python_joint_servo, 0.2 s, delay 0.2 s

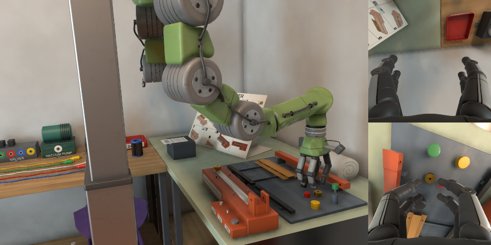R joints -17 -1 40 58 139 120 -45, 503 -71 55, 0 0 -100, -93 -35 0, 31, tips 18 -23 146, 18 24 147, -18 23 146, -18 -23 146. L joints 80 23 60 39 129 136 42, 185 770 329, 5 25 -97, -99 12 -2, 126, tips 18 74 147, 18 -74 147, -18 -74 147, -18 74 147. Torso joints 814. Base. Camera -116 -852 472, 25 94 -22, 96 -27 -6
right.servo_j([-0.288, -0.009, 0.694, 1.013, 2.426, 2.095, -0.789])
right.gripper.move(0.031)
right.move_thumb(0.018, -0.023, 0.146)
right.move_index(0.018, 0.024, 0.147)
right.move_middle(-0.018, 0.023, 0.146)
right.move_ring(-0.018, -0.023, 0.146)
left.servo_j([1.394, 0.404, 1.053, 0.673, 2.248, 2.381, 0.730])
left.gripper.move(0.126)
left.move_thumb(0.018, 0.074, 0.147)
left.move_index(0.018, -0.074, 0.147)
left.move_middle(-0.018, -0.074, 0.147)
left.move_ring(-0.018, 0.074, 0.147)
torso.move(0.814)
base.move(0.000, 0.000, 0.000)

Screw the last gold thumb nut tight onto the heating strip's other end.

right.servo_j([-0.293, 0.003, 0.652, 1.005, 2.458, 2.040, -0.753])
